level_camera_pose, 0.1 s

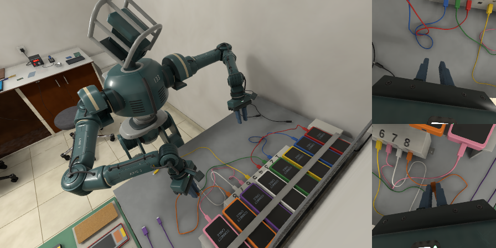R -35 651 345, 32 94 -11, -34 0 -94, 11. L 222 646 721, 18 94 -30, -86 0 -51, 27. Base. Camera 766, -7 66 74, 99 10 0
R491663336532594489466500406011 L555661430518594470414500449027 B500500500

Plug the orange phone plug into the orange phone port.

R500661337528594480441500419000
